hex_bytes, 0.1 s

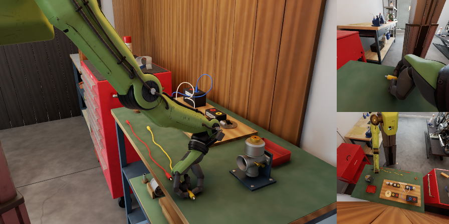R 51 521 605, 17 85 -51, -94 -1 -34, 0, tips 18 37 105, 19 59 107, 6 44 65, -10 42 58. Base. Camera 518, -1 38 93, 100 3 0

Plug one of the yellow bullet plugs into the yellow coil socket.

8478107B079A84C827FFF8007EE81280080D80A80080D7F4800800800800800800
